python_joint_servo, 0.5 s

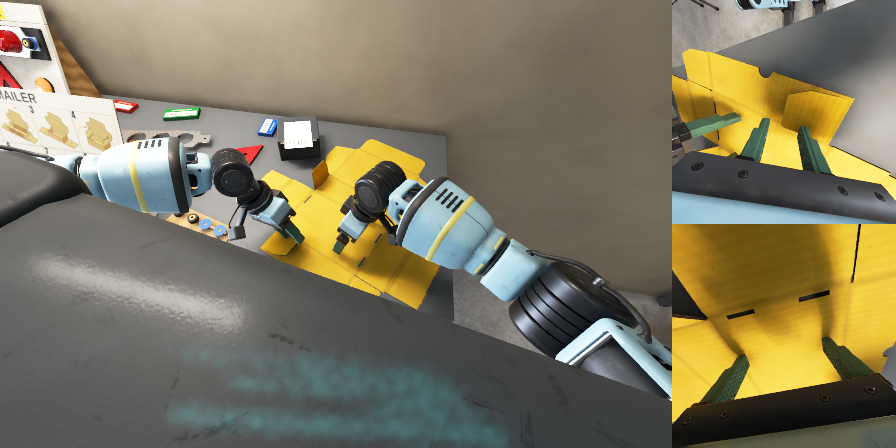R joints 71 -3 -78 68 57 -74 -9, 457 117 17, 6 25 -97, -97 24 0, 101. L joints 66 63 -79 111 82 -54 29, 392 241 32, 6 -42 -90, 24 89 -40, 40. Torso joints 493. Base. Head 21 56. Camera 109 23 585, 52 20 -83, 35 -94 0
right.servo_j([1.231, -0.047, -1.366, 1.186, 0.996, -1.295, -0.154])
right.gripper.move(0.101)
left.servo_j([1.146, 1.096, -1.378, 1.929, 1.437, -0.946, 0.509])
left.gripper.move(0.040)
torso.move(0.493)
base.move(0.000, 0.000, 0.000)
head.move(0.361, 0.979)

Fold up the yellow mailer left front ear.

right.servo_j([1.218, -0.054, -1.376, 1.163, 0.977, -1.266, -0.152])
left.servo_j([1.217, 1.139, -1.355, 1.996, 1.375, -1.071, 0.582])
torso.move(0.492)
